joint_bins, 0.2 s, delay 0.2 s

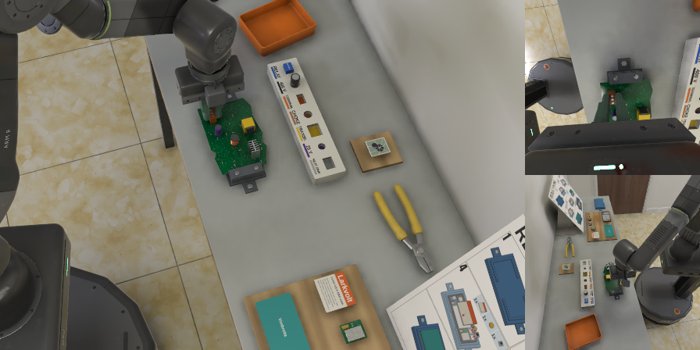R joints -45 38 89 0 53 122, 447 297 43, 0 0 -100, 97 22 0, 11. Torso joints 376. Camera 446 -437 1091, 7 49 -87, 100 -9 3

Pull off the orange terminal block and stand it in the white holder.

130 127 120 131 143 125 0 128
